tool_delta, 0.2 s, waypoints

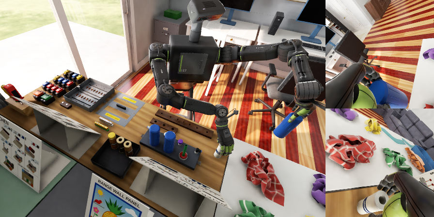R 379 794 477, -1 100 0, 38 0 -92, 55, tips 15 12 124, 21 82 125, 4 82 126, -12 83 122, -28 84 109. L 670 566 503, -1 100 0, -93 -1 -38, 51, tips 14 -14 124, 20 -79 125, 3 -81 125, -12 -74 122, -28 -76 109. Base. Camera 891, 4 72 69, 100 -5 0

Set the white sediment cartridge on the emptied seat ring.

R500500500500500501485t500508500i500491500m500490500r500491500l500493500 L501500500500500500486t503461489i500522495m501513497r501503499l500500500 B500500500
